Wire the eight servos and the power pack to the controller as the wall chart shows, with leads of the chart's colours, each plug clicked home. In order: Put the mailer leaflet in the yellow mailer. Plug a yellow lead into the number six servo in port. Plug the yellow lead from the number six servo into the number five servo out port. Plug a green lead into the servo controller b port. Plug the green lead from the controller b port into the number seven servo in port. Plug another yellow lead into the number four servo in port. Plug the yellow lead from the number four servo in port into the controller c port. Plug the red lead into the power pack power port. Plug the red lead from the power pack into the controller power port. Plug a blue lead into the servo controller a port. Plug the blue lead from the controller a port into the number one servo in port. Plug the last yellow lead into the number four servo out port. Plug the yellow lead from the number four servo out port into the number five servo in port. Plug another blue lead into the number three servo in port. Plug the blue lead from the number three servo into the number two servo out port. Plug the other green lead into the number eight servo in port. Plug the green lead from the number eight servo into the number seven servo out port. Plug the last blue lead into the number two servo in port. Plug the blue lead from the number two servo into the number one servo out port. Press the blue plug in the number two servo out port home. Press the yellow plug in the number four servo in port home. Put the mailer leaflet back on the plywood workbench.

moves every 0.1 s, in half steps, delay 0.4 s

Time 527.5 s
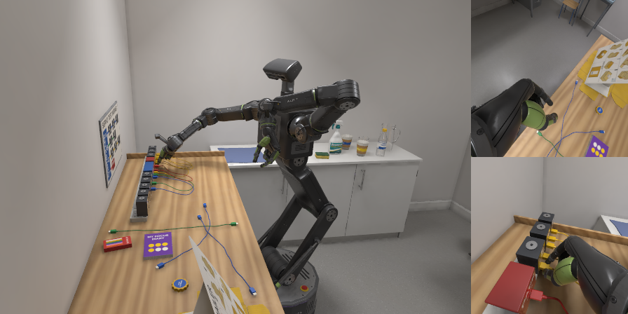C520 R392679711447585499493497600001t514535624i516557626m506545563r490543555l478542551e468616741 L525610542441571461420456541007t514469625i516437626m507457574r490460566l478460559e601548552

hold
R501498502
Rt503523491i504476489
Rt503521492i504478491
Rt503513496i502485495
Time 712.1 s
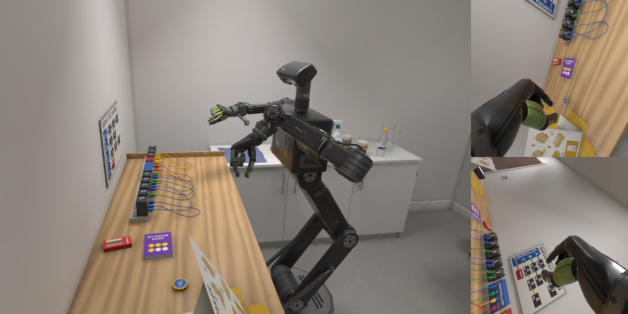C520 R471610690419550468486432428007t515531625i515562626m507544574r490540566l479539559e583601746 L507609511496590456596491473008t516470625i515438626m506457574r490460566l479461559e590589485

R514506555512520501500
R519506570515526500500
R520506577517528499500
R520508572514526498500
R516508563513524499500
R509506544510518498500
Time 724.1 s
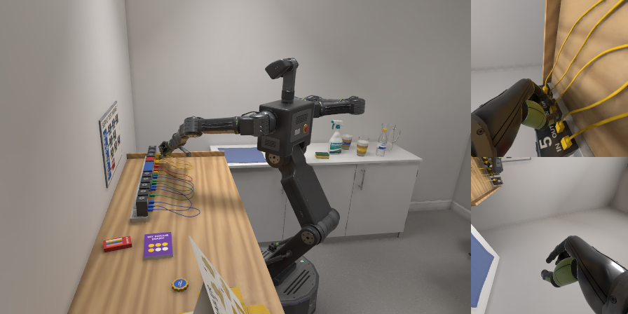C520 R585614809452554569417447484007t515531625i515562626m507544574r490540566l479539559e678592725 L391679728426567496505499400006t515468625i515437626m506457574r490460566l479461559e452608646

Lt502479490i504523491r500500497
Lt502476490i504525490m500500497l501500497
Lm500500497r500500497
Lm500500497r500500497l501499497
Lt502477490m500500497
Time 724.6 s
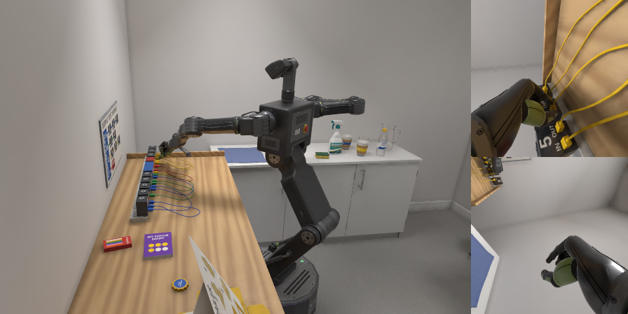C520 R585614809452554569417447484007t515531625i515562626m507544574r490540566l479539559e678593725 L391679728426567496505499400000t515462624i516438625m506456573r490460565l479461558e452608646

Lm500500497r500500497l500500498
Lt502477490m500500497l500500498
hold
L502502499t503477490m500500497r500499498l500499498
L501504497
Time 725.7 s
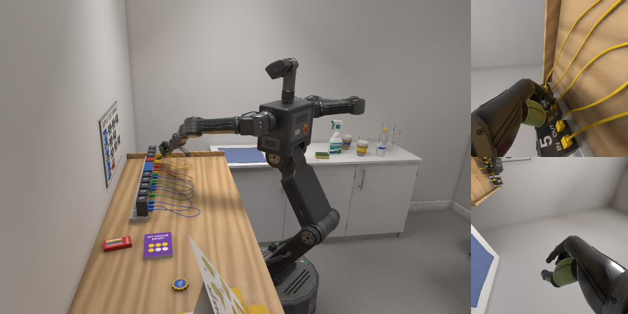C520 R585614809452554569417447484007t515531625i515562626m507544574r490540566l479539559e678592725 L390679728426567496505499400000t517461624i521439625m506456564r490459557l479459552e452608646

hold
L495500494500498500500i504522491r500499499
L495500494
hold
L492498493500502500500
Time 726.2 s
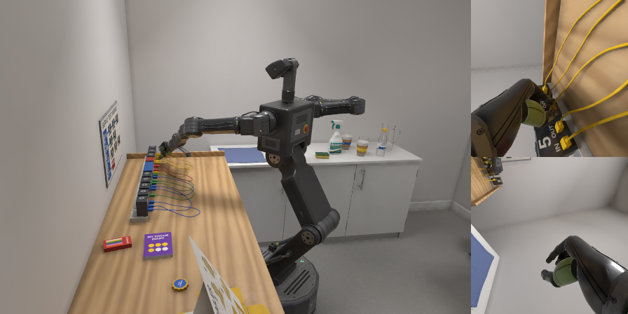C520 R585614809452554569417447484007t515531625i515562626m507544574r490540566l479539559e678593725 L391679728426567496505499400000t517462624i515439625m506455562r490458556l478459551e452608646

L490498492
L488498492
L486498493
L487500495
Lt501477490
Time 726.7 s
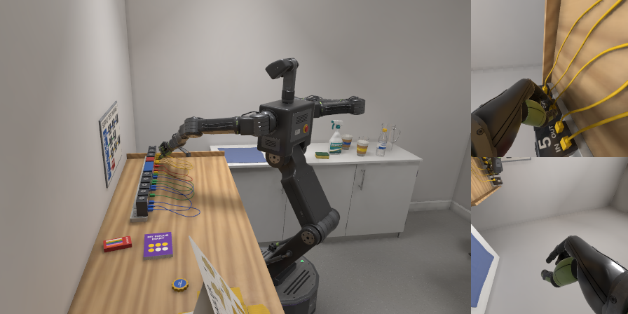C520 R585614809452554569417447484007t515531625i515562626m507544574r490540566l479539559e678592725 L390679728427568497504499400000t518462624i515439625m506455562r490457556l478459551e452608646

L495500498
L500500500e501494506
L505500502500496500500
L509500505
hold
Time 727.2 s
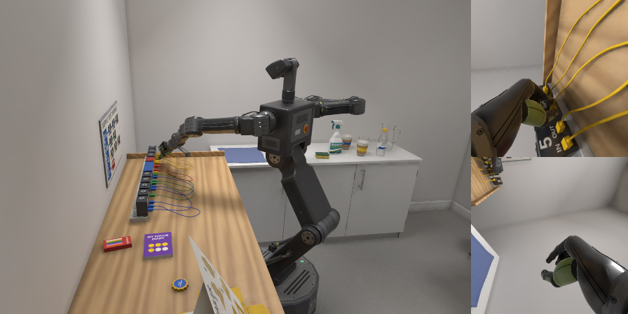C520 R586614809452554569417447484007t515531625i515562626m507544574r490540566l479539559e678592725 L390679729427568497503499400000t518462624i515439625m506455562r490457556l478459551e452608646

hold
L501498502
L497498499i504523490
L497498499
hold
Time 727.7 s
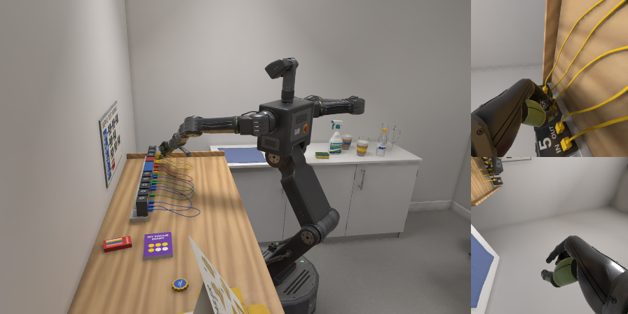C520 R585614809452554569417447484007t515531625i515562626m507544574r490540566l479539559e678592725 L391679729426568495506499400000t517462624i515439625m506455562r490457556l478459551e453607647

hold
Lt501478491i504522491
L500498500t501489496i502511496
L501498497t500501500i500499500
L504494498t500502500i500498500
L506486499t500502500i500498500
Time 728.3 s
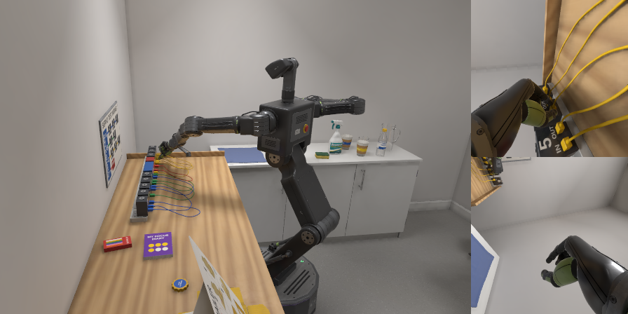C520 R585614809452554569417447484007t515531625i515562626m507544574r490540566l479539559e678592725 L391679729427568495505499400000t517462624i516439625m506455562r490457556l478459551e453607647

L512472501
L515458500
L520440491500498500500t500503500i500501500m500501503r500502502l500501501
L527430481499494498500t499504500m500501504r500501504l500501503
L531422468499490494500m500501508r500503505l501503504
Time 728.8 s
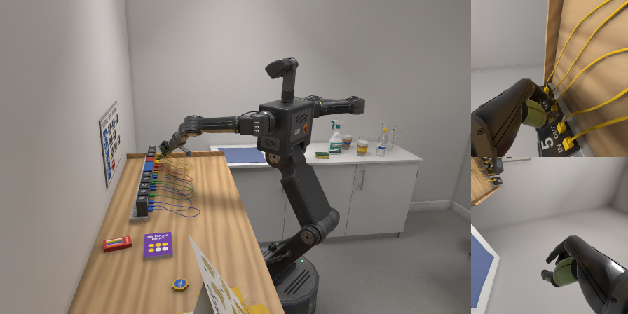C520 R585614809452554569417447484007t515531625i515562626m507544574r490540566l479539559e678592725 L391678729427568496505499400004t517465624i516437625m506455562r490457556l478459551e452607646

L533422452498486490500t499502500m500499505r500501506l501501506e499434454
L534424436499482487500t499501500m500500503l500500504e503434444
L534428427499478487500m500500502r500500504l500500503
L537430423498478486500m500500502l500500502
L537434423498480486500m500500502r500500502
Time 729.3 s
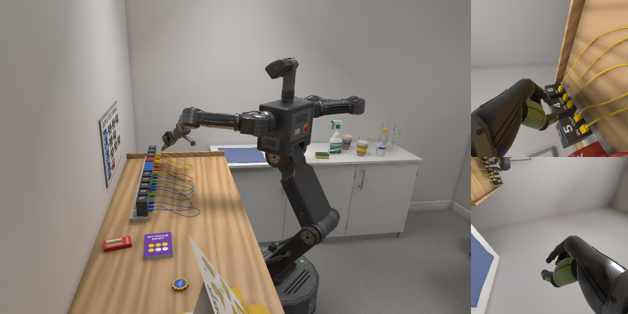C520 R585614809452554569417447484007t515531625i515562626m507544574r490540566l479539559e678592725 L398661725429570492510499401006t516469624i516437625m507457568r490460560l479461554e451595639

L540436424498482486500m500500502
L542438423498482486500m500500502r500500501e520468433
L543438423499484487500m500500502l501500501e524470429
L545438422497484488500
L547440421497484488500
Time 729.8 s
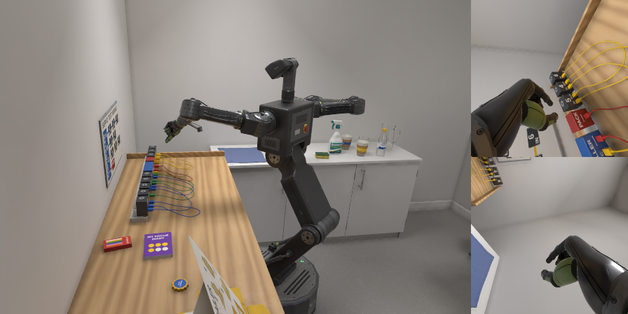C520 R585614809452554569417447484007t515531625i515562626m507544574r490540566l479539559e678592725 L410641703441578479529496404007t515469624i516438625m507457572r490460565l478461559e454580618

L548442423497486488500
L547448421497488488500
L549450420499488489500
L552450421499488489500
L552452421498488490500
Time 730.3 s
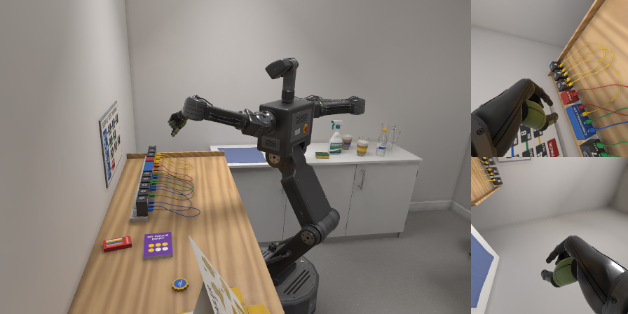C520 R585614809452554569417447484007t515531625i515562626m507544574r490540566l479539559e678593725 L422627685452583472540492409007t515469624i516438625m507457574r490460566l479461560e459576603

L546458428498490490500
L540464439498492492500
L528472456499494494500
L516482473498496496500
L506492489
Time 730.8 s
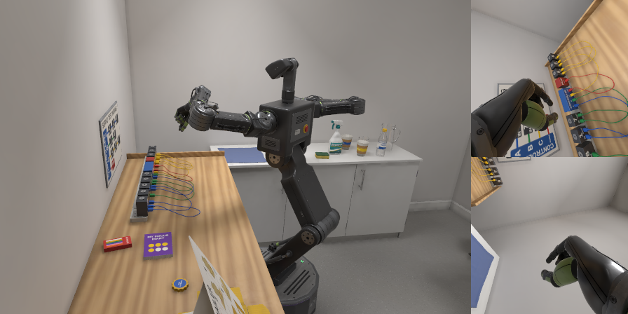C520 R585614809452554569417447484007t515531625i515562626m507544574r490540566l479539559e678593725 L437613662463587467548487413007t515469624i516438625m507457574r490460566l479461560e469582583

hold
L498500501499498498500
hold
L497498503t499504500i499496500
L492490515501496493500e495474513
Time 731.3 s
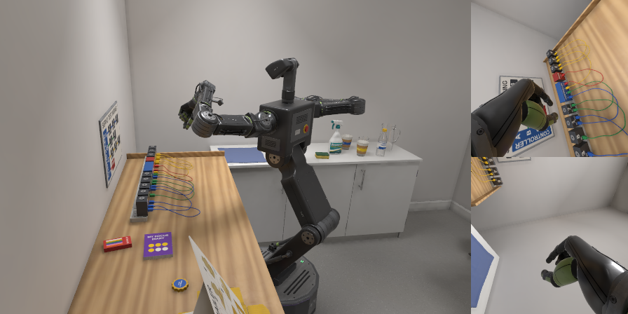C520 R585614809452554569417447484007t515531625i515562626m507544574r490540566l479539559e678592725 L442609655466588466550486414007t515469624i516438625m507457574r490460566l479461560e471585579

L484484527500494487500t500503500e490456527
L481480535502492486500
L481482535502492486500
L488486521
L494494507501498497500
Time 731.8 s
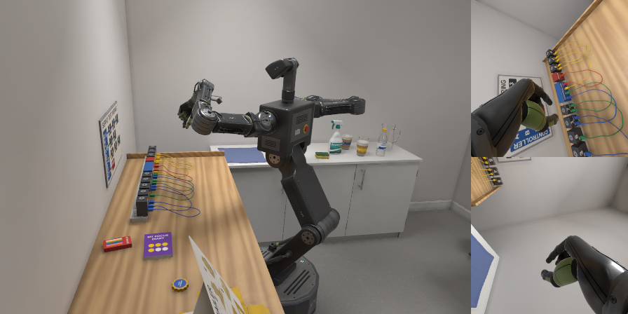C520 R585614809452554569417447484007t515531625i515562626m507544574r490540566l479539559e678592725 L441608658472589465551483416012t515473624i515434625m507456574r490460566l479461560e470580582

hold
hold
B498503502
B490510509
B480521519
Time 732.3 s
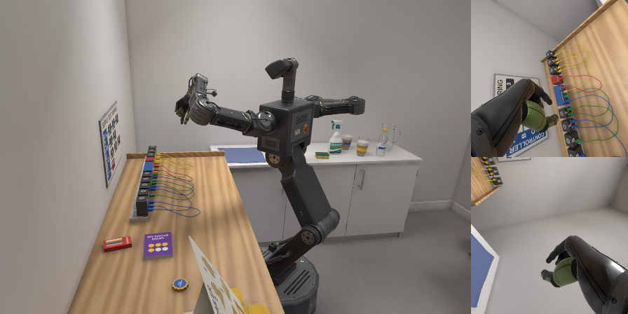C520 R585614809452554569417447484007t515531625i515562626m507544574r490540566l479539559e678592725 L439605663479591465553480418013t515473624i515434625m507456574r490460566l479461560e468575587

B470531528
B463539534
B459542537
B459543538
B462539535
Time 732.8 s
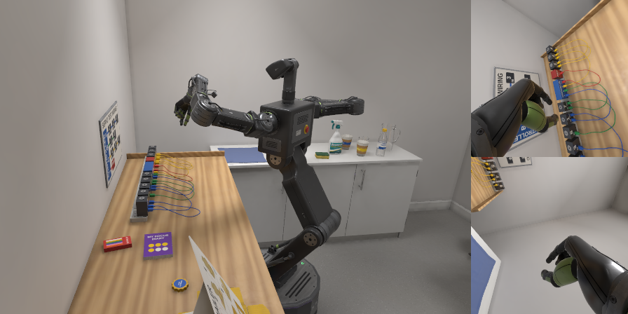C520 R579615800449554566418447480007t515531625i515562626m507544574r490540566l479539559e676592719 L440605647481591463557480421013t515473624i515434625m507456574r490460566l479461560e473576570

B469533529
B477524521
B488513512
B495507507
B493511509
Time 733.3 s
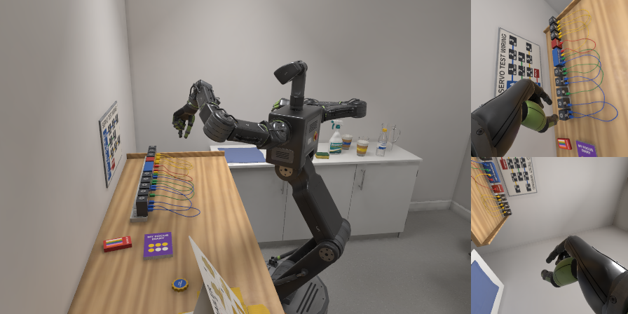C520 R566613768440554560421447469007t515531625i515562626m507544574r490540566l479539559e671593703 L447605597486592462567481429013t515473624i515434625m507456574r490460566l479461560e490575530

B486523518
B479536527
B473545534
B469550538
B468551539
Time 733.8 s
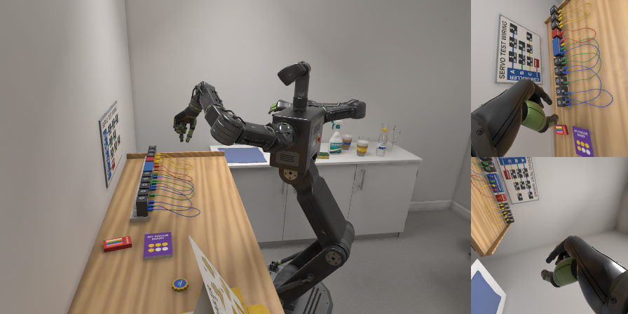C520 R559616761438555556423447466007t515531625i515562626m507544574r490540566l479539559e669592698 L450605586488591460571480432013t515473624i515434625m507456574r490460566l479461560e496575516

B471547536
B476540531
L500498513 B482530524
B489518514
B495508506
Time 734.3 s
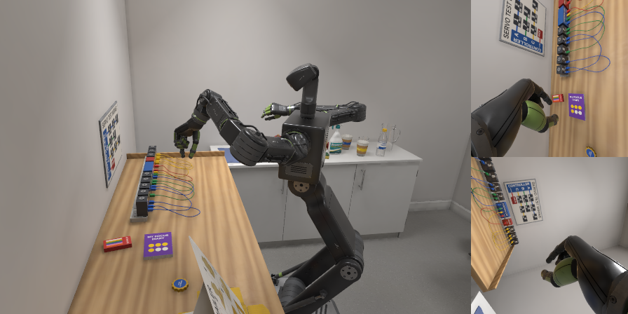C520 R545613723431554548428447455007t515531625i515562626m507544574r490540566l479539559e661592679 L460605534493592460579481442013t515473624i515434625m507456574r490460566l479461560e514575476

B496510507
B493522516
B487537526
B483547533
B480553536
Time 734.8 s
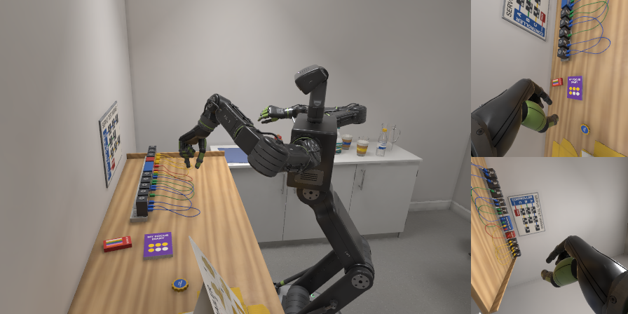C520 R540614712428554544430447452007t515531625i515562626m507544574r490540566l479539559e658593672 L465605519495591459582480446013t515473624i515434625m507456574r490460566l479461560e522575461

B480555537
B481552536
B484544531
B488533524
B492520515
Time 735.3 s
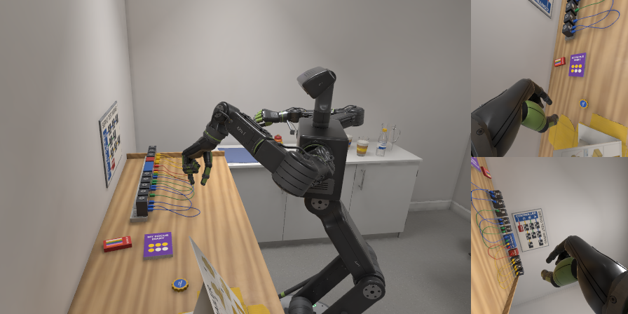C520 R528613681424554536436447444007t515531625i515562626m507544574r490540566l479539559e652592658 L474606481500592460587481455013t515473624i515434625m507456574r490460566l479461560e536576435

B497509507
B499510506
B498520514
B495534523
B494546530
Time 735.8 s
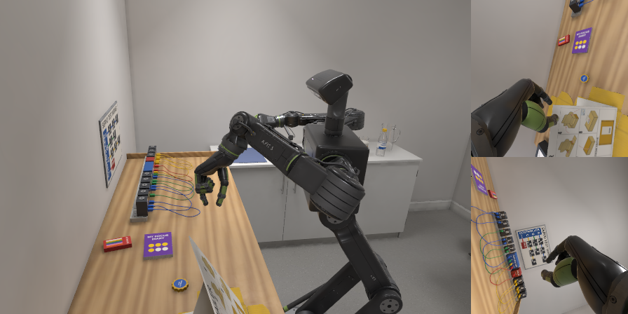C520 R521613657421554529441447439007t515531625i515562626m507544574r490540566l479539559e645593642 L486605453503591460591481463013t515473624i515434625m507456574r490460566l479461560e552575409

B493554535
B492556538
B492554537
B493548532
B495539527
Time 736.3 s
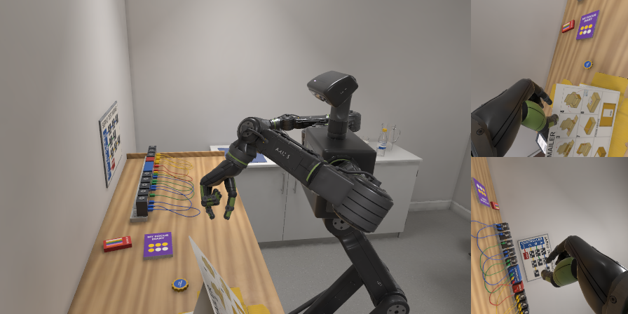C520 R513614636419554523446447435007t515531625i515562626m507544574r490540566l479539559e639592632 L492605430506591459593480470013t515473624i515434625m507456574r490460566l479461560e562576393

B496528519
B498515510
hold
hold
hold
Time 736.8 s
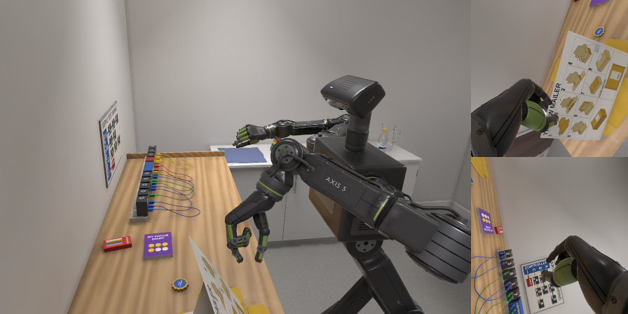C520 R504613598417554513455447428007t515531625i515562626m507544574r490540566l479539559e628593608 L509606391511592461597481482013t515473624i515434625m507456574r490460566l479461560e584575361

hold
hold
hold
hold
hold
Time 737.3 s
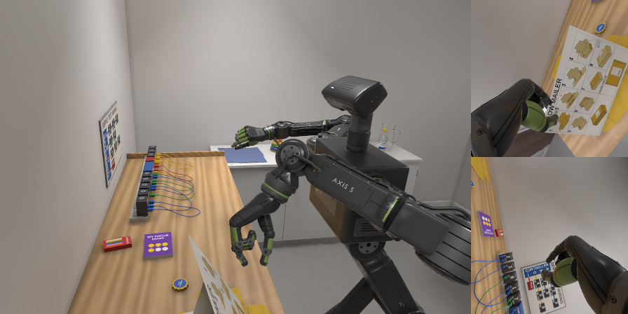C520 R503614598417554512455447428007t515531625i515562626m507544574r490540566l479539559e628593607 L509605391511591460597481483013t515473624i515434625m507456574r490460566l479461560e585575360

hold
L488496497502498499500
L472492493505494497500
L448488487510488493500
L426484483514482491500
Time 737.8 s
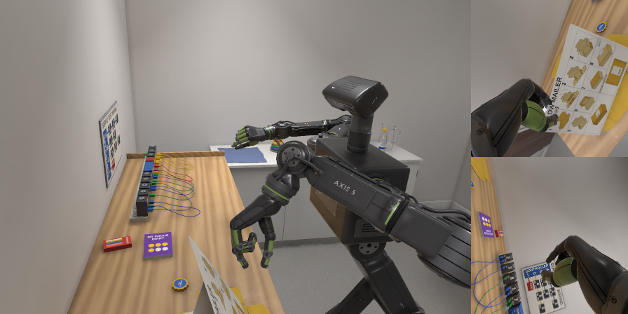C520 R503614597417554512455447428007t515531625i515562626m507544574r490540566l479539559e628592607 L510605390511591461597481483013t515473624i515434625m507456574r490460566l479461560e585575360

L405482485516478492500
L395484487518476492500e417460545
L396490493520476491500e413468551
L409500498520478491500e418484551
L437522503518480487500
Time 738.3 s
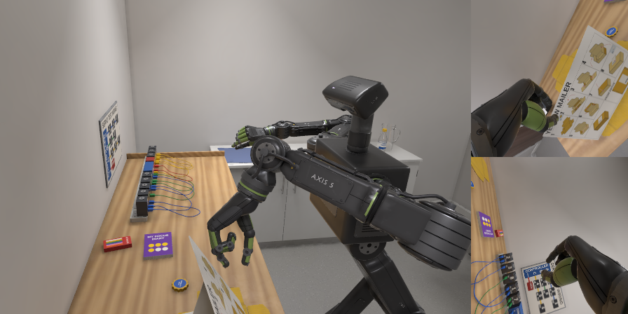C520 R503614597417554513455447428007t515531625i515562626m507544574r490540566l479539559e628592607 L495602387521594473597476493013t515473624i515434625m507456574r490460566l479461560e573568365

L468540502516484482500
L496550502515488480500
L514552502514492478500
L517540503509496482500
L512524503507498490500
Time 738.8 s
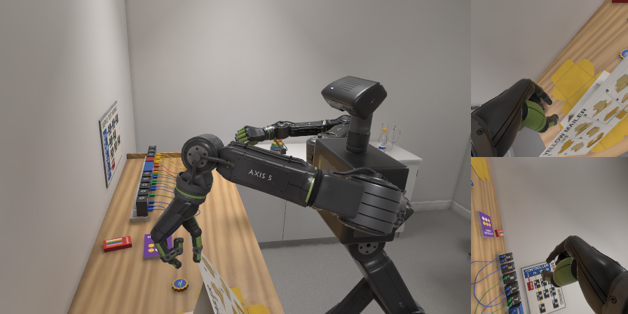C520 R503614597417554512455447428007t515531625i515562626m507544574r490540566l479539559e628593607 L475604388535594493594466506013t515473624i515434625m507456574r490460566l479461560e555564376

L507510501503498497500
hold
L502498499
hold
Li500499500
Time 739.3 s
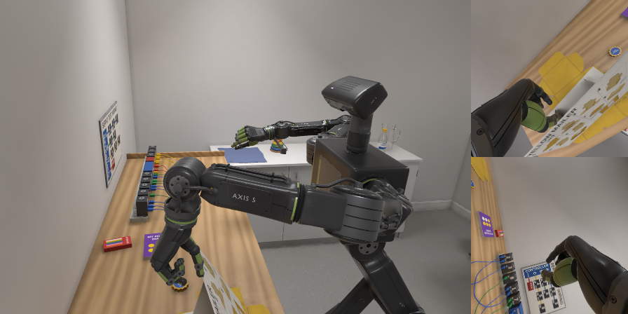C520 R503614597417554512455447428007t515531625i515562626m507544574r490540566l479539559e628593607 L478614389548587504587452507013t515473624i515434625m507456574r490460566l479461560e549569377

Lt500505501i500494502m499500505r500500501
Lt499516503i501483503m499498520r500502512l500501504
Lt500529501i501471501m497478542r498488541l500500525
Lt500533498i504472498m497445545r497454553l497477545
Lt501524496i506478496m499447529r497436541l491443540
Lm501461509r499446515l492437517
Lm501482500r501477500
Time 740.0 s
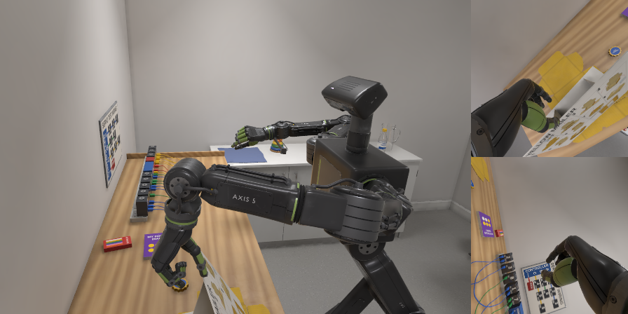C520 R503614597417554512455447428007t515531625i515562626m507544574r490540566l479539559e628593607 L478614389548587504587451507029t515483627i515422628m506457587r490462574l479462562e549570377

Lr500490498l500484494
Lt500497501i500502501m500502500r500499499l501500500
L503502501t500483501i500516501m500511500r500510499l501509504
L504506500t500484501m500511500r500511500
L509514500t500488500m500511500r500511500l501509504
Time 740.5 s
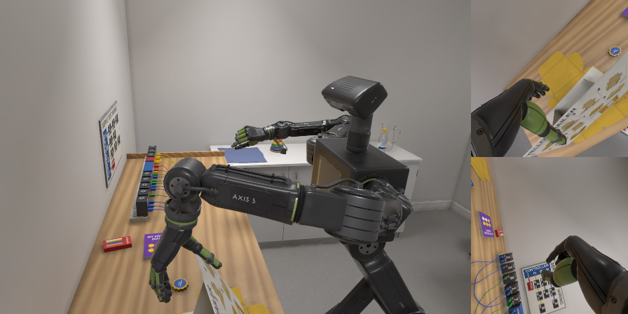C520 R503614597417554512455447428007t515531625i515562626m507544574r490540566l479539559e628593607 L478614389548587504587451507096t515512623i521395624m504396626r488398622l471399604e549570377

L514522502t499489500i500510500m500512500r500512500l500511502
L518530505t499486500i500512500m500512500r500512500l500516501e516504486
L520534506t500487500i500512500m500512500r500512500
L522534505t500489500i500512500m500512500r500512500l500510500
L522536505t500492500i500505500m500512500r500511500
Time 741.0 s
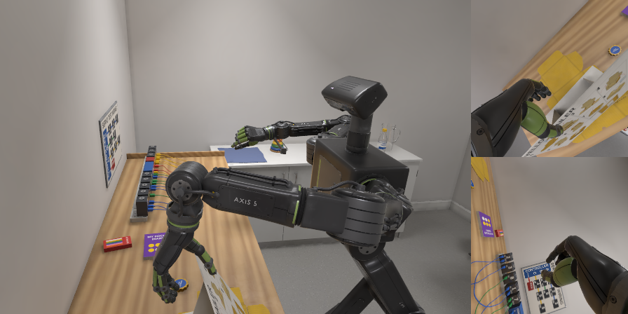C520 R503614597417554512455447428007t515531625i515562626m507544574r490540566l479539559e628593607 L479617390548587504587451507068t515494624i521412625m504410626r488410622l473411609e551571375

L520534504t500498500i500505500m500506500r500505500l500504500
L518530505t500497500i500503500m500504500r500504500
L512522503t501496499i500505499m500501499
L509514500t500499500i500501500m500501500
L504506500t500499500
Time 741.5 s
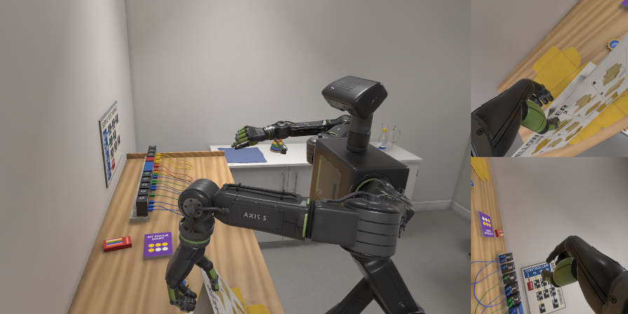C520 R503614597417554512455447428007t515531625i515562626m507544574r490540566l479539559e628593607 L484626391548587503587451507036t515478625i521427626m504428626r488427622l472427609e555573371

Lt500501500
hold
Lt500495500i500505500m500506500r500505500l500505500
hold
Li500506500m500506500r500505500l500505500
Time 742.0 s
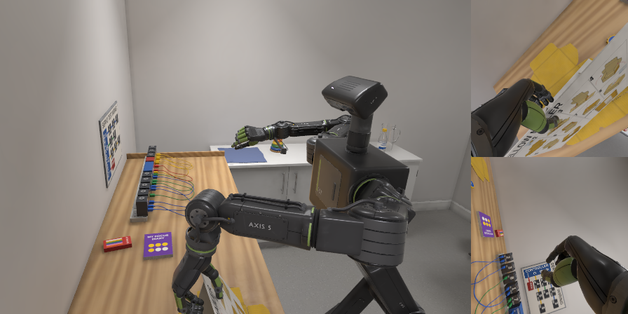C520 R503614597417554512455447428007t515531625i515562626m507544574r490540566l479539559e628593607 L487631392548587504587451507031t515476624i521430625m504430626r488430622l472428609e557575369

Lt500496500i500506500m500506500r500505500l500505500
Lt500496500i500505500m500506500r500505500l500505500
Lt500496500i500506500m500506500r500506500l501505500
Lt500501500i500506500m500506500r500506500l501505500
Li500506500m500506500r500506500l500505500
Li500506500m500506500r500506500l500505500
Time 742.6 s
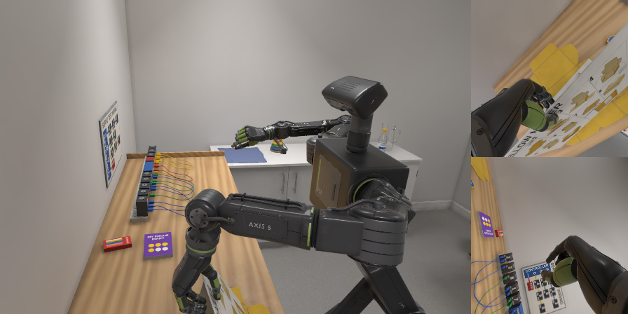C520 R503614597417554512455447428007t515531625i515562626m507544574r490540566l479539559e628593607 L487631392548587504587451507016t515470625i521438626m504439626r488438622l472436609e557575369

Lt500498500i500505500m500503500r500506500l500506500
Lt501487497i499506498m500503498l500505500
Lt500493500i500503500m500502500
Lt501489497i499506498m500503499r500505500l500506500
Lt502480492i499512495m500506497
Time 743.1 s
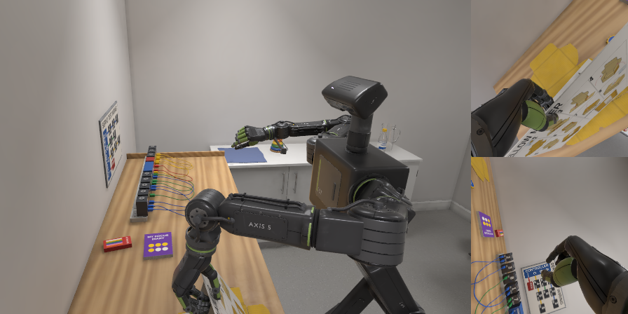C520 R503614597417554512455447428007t515531625i515562626m507544574r490540566l479539559e628593607 L487631392548587504587451507009t515471625i521447626m504448626r488447622l472443609e557575369

Lt504469485i498518491m500509495
Lt504470485i498518490
Lt504470486i498520490m501508497
Lt503470486i497521490
hold
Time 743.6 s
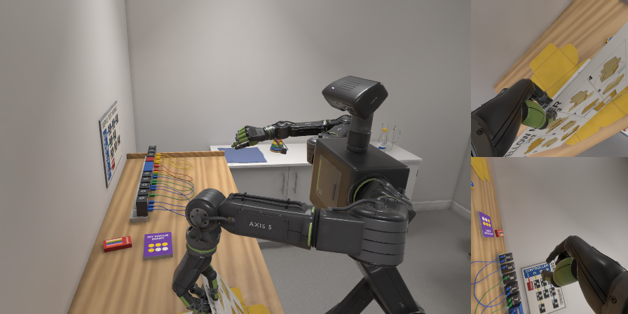C520 R503614597417554512455447428007t515531625i515562626m507544574r490540566l479539559e628593607 L487630392548587504587452507000t516463623i521450625m504452624r488453622l472451609e557575369

hold
hold
L505498502
L511494504499500503500
L520488506497500508500
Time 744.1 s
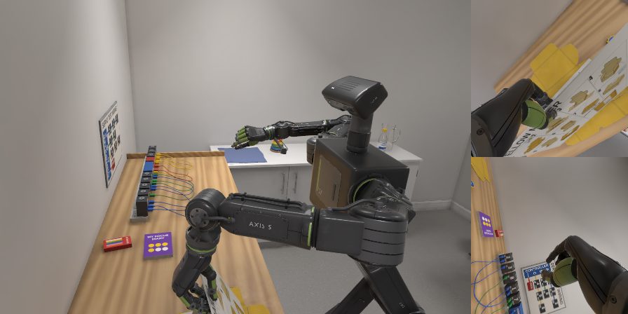C520 R503614597417554512455447428007t515531625i515562626m507544574r490540566l479539559e628593607 L487630392548588504587452507000t516463623i522451625m505453625r488453622l472451609e557575369

L530482508497500512500
L540478510496502515500t502473488i497519491m500507496
L543476511497502517500t503470486i497521489m500508495e553498477
L543476511497500517500
L541474512496500515500
L534466511495500513500
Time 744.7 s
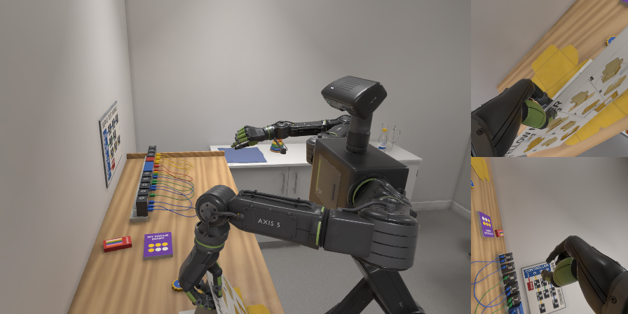C520 R503614597417554512455447428007t515531625i515562626m507544574r490540566l479539559e628593607 L490629393544590502590456508000t516463623i522450625m505452625r488453622l472451609e562575367

L524456509496500511500
L513444505
L506438504
L502432504
L499436507e494472511
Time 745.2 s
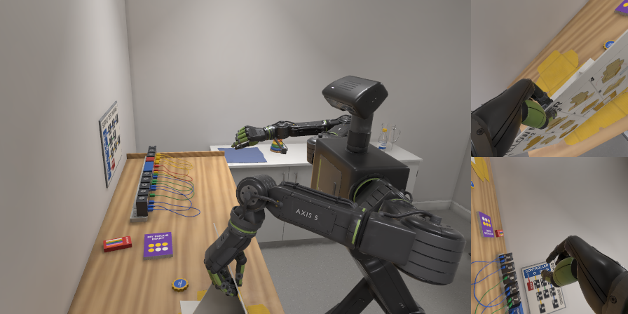C520 R503614597417554512455447428007t515531625i515562626m507544574r490540566l479539559e628593607 L501621396528596497596472509000t516463624i521451625m505452625r487453622l472451609e576576361

L498444521e490466516
L498458538e484466518
L497474561500502500500e477466522
L499488578
L498496587500502500500
